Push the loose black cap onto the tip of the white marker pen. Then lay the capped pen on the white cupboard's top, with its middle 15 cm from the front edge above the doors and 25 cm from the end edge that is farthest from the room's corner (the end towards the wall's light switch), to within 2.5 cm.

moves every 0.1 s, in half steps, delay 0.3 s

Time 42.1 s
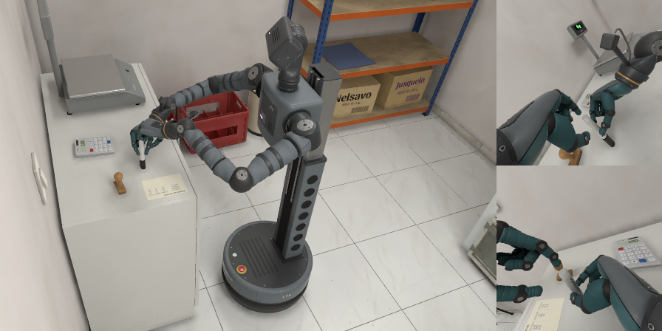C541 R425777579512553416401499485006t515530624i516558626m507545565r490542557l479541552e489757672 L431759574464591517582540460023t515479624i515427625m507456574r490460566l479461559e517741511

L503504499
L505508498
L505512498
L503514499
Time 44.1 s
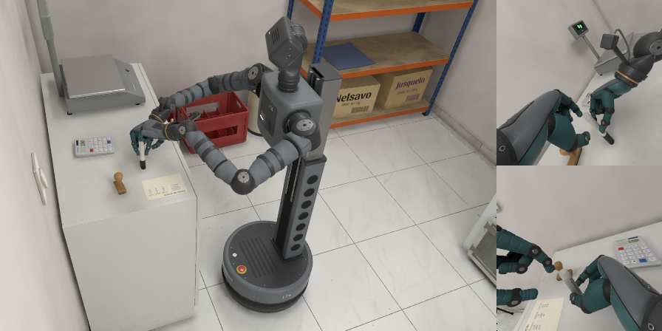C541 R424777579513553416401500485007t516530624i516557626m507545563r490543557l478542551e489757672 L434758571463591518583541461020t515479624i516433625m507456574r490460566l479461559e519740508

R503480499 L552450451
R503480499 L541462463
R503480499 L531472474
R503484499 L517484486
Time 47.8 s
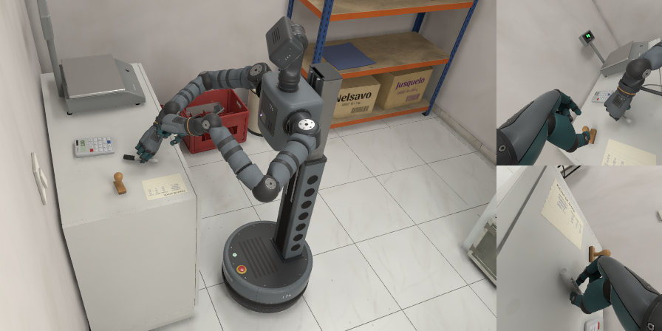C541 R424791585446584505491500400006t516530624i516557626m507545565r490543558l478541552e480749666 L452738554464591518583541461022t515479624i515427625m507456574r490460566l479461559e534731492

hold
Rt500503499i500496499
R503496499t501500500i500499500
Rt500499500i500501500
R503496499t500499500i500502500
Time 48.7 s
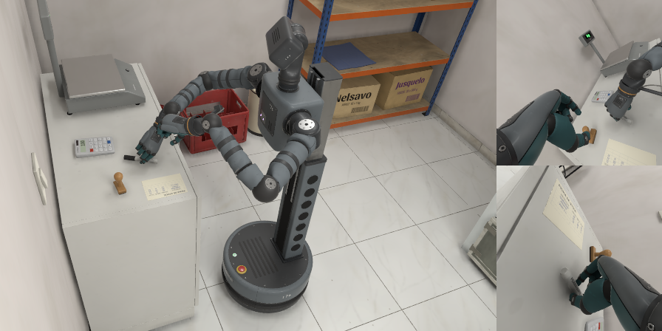C541 R424792585446584505491500400009t516528624i516559626m507545565r490543558l478541552e480749666 L452738554464591518583541461022t515479624i515427625m507456574r490460566l479461559e534731492

R505460507t499487500i499516499m500500503r500498505l501498503
R509446517t500493500m499500506r500499504l501498503
R515432531t500499500i500504500l500500502
R520424543m500500505r500500502l500500502
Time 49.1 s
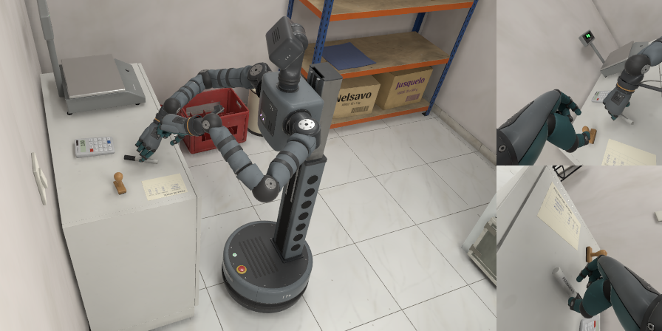C541 R424787586446584505491500400025t515518624i515572625m507543568r490543560l479539555e480748667 L452738554464591518583541461022t515479624i515427625m507456574r490460566l479461559e534731492

R520426543
R517436539m500500501r500500502l500500502
R513450530r500499501
R512464520r500499501
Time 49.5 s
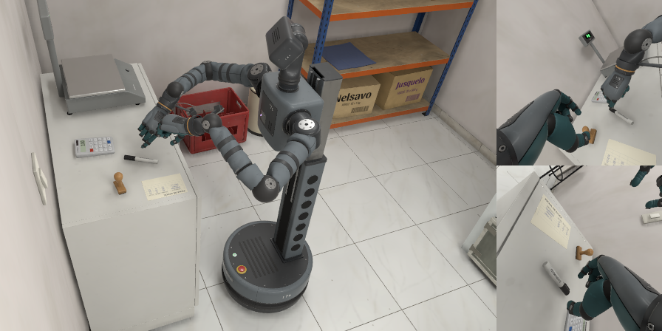C541 R428772593445584505491500400032t515515624i515579625m506543574r490541564l479539558e481741673 L452738554464591518583541461022t515479624i515427625m507456574r490460566l479461559e534731492

R508482511r500499501
hold
hold
hold
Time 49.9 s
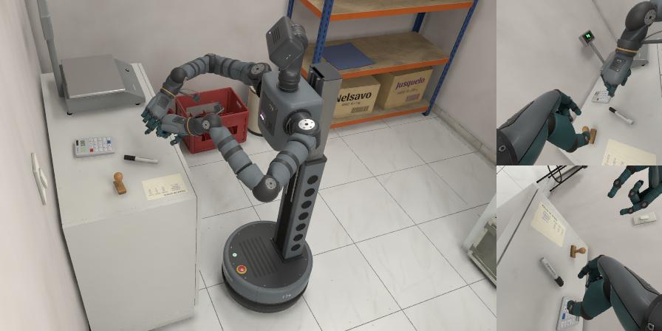C541 R430762599446584505491500400032t515515624i515579625m506543574r490540565l479539559e484735678 L452738554464591518583540461022t515479624i515427625m507456574r490460566l479461559e534731492

hold
R503498499
hold
hold
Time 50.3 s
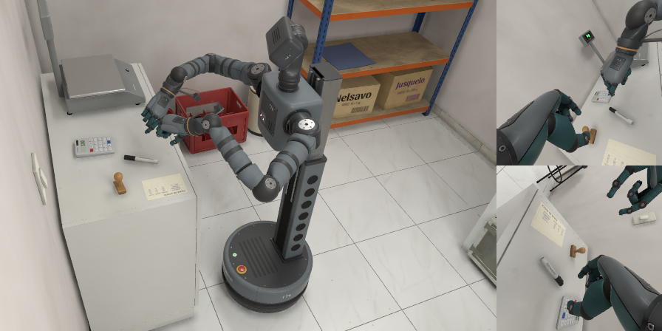C541 R430762599446584505491500400032t515515624i515579625m506543574r490540566l479539559e484735679 L452738554464591518583540461022t515479624i515427625m507456574r490460566l479461559e534731492

hold
hold
hold
hold
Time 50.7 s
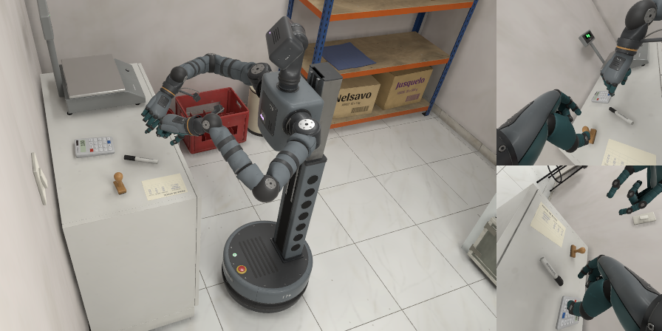C541 R430762599446584505491500400032t515515624i515579625m506543574r490540566l479539559e484735679 L452738554464591518583540461022t515479624i515427625m507456574r490460566l479461559e534731492

done
